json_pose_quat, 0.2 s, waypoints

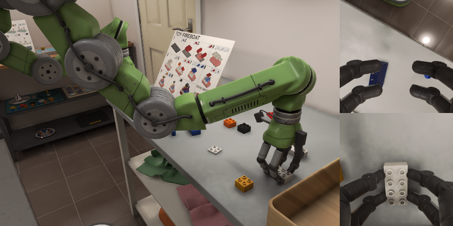R 465 -496 21, 0 1 -100, 99 -13 0, 26, tips 18 -21 146, 18 21 146, -18 21 146, -18 -21 146. L 419 187 76, 0 0 -100, -33 94 0, 37, tips 18 26 130, 18 -26 131, -18 -26 130, -18 26 131. Base. Camera -69 -765 469, 54 72 -44, 78 -62 -7
{"right": {"position": [0.465, -0.496, 0.021], "rotation": [0.001, -0.753, -0.658, -0.004], "gripper": 0.026, "thumb": [0.018, -0.021, 0.146], "index": [0.018, 0.021, 0.146], "middle": [-0.018, 0.021, 0.146], "ring": [-0.018, -0.021, 0.146]}, "left": {"position": [0.419, 0.187, 0.076], "rotation": [0.001, 0.167, -0.986, -0.002], "gripper": 0.037, "thumb": [0.018, 0.026, 0.130], "index": [0.018, -0.026, 0.131], "middle": [-0.018, -0.026, 0.130], "ring": [-0.018, 0.026, 0.131]}, "base": [0.000, 0.000, 0.000]}

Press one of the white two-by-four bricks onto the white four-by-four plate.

{"right": {"position": [0.465, -0.496, 0.041], "rotation": [0.000, -0.756, -0.655, -0.004], "gripper": 0.010, "thumb": [0.018, 0.003, 0.135], "index": [0.018, -0.014, 0.129], "middle": [-0.018, -0.013, 0.129], "ring": [-0.018, 0.012, 0.129]}, "left": {"position": [0.419, 0.188, 0.075], "rotation": [0.000, 0.160, -0.987, 0.000], "gripper": 0.036, "thumb": [0.018, 0.026, 0.129], "index": [0.018, -0.025, 0.129], "middle": [-0.018, -0.025, 0.129], "ring": [-0.018, 0.027, 0.130]}, "base": [0.000, -0.001, 0.000]}
